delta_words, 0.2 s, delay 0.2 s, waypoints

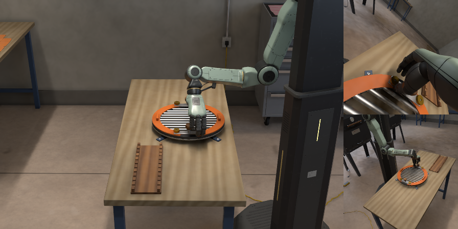R 122 1072 1950, 0 100 0, 7 0 -100, 32, tips 13 26 149, 30 78 149, 8 76 148, -13 48 79. Base. Camera 1140, 0 45 89, 100 0 0

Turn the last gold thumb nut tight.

R right 30 away 30 tipaway 0 close 7t511511499i500502501m500503501r500500500
